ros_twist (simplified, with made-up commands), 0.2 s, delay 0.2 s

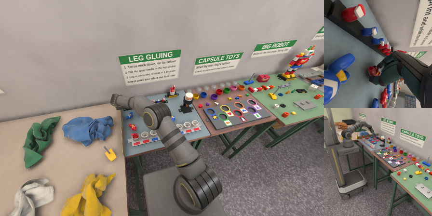R 551 116 816, -36 -38 -85, 73 -68 0, 11, tips 13 23 105, 13 56 105, 6 37 62. Base. Head -15 48. Camera 16 139 1442, 65 -17 -74, -26 -97 0

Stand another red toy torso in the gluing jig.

twist: {linear: {x: 0.000, y: 0.000, z: 0.049}, angular: {x: 0.00, y: 0.00, z: 0.00}}
gripper: {position: 0.000}
thumb: {thumb_x: -0.002, thumb_y: -0.019, thumb_z: 0.007}
index: {index_x: -0.002, index_y: 0.021, index_z: 0.006}
middle: {middle_x: 0.000, middle_y: 0.001, middle_z: -0.013}
cmd_vel: {linear: {x: 0.000, y: 0.000}, angular: {z: 0.00}}
head: {pan: 0.00, tilt: 0.00}
